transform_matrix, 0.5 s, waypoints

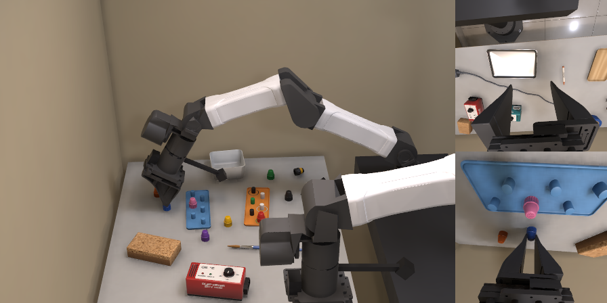R 650 -301 29, 50 0 -87, 1 100 0, 16. L 306 302 190, 1 0 -100, -2 100 0, 75. Camera 469 1142 1044, 2 -85 -52, -100 0 -4
right matrix: -0.867 0.009 0.498 0.650 0.008 1.000 -0.003 -0.301 -0.498 0.001 -0.867 0.029; gripper: 0.016
left matrix: -1.000 -0.019 0.006 0.306 -0.019 1.000 0.004 0.302 -0.006 0.004 -1.000 0.190; gripper: 0.075

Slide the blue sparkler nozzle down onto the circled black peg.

right matrix: -0.865 0.008 0.502 0.601 0.008 1.000 -0.004 -0.316 -0.502 0.001 -0.865 0.091; gripper: 0.006
left matrix: -1.000 -0.020 0.006 0.306 -0.020 1.000 0.004 0.302 -0.006 0.004 -1.000 0.190
